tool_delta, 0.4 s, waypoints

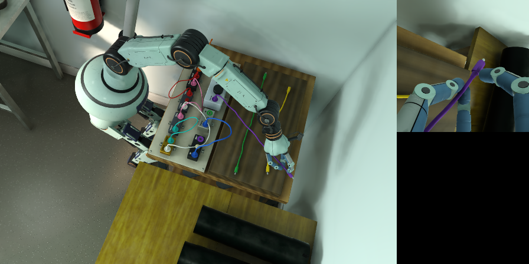R 419 1275 467, 37 79 -49, -46 -30 -84, 15, tips 0 -6 146, 30 16 146, -4 4 144. Base. Camera 2196, 7 90 43, 100 -8 0

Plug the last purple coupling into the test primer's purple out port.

R503503503500500500497t500502499i500501500m502497499 B500500500
